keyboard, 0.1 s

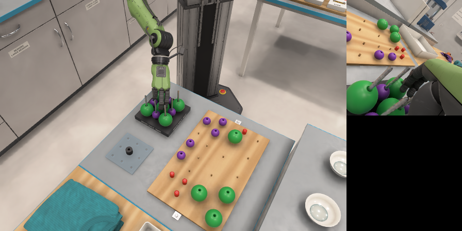R -45 771 677, -12 98 -18, 8 -17 -98, 55, tips 15 12 125, 24 82 126, 7 82 126, -10 42 60. Base. Camera 843, 0 79 62, 100 0 0

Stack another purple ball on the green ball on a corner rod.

-
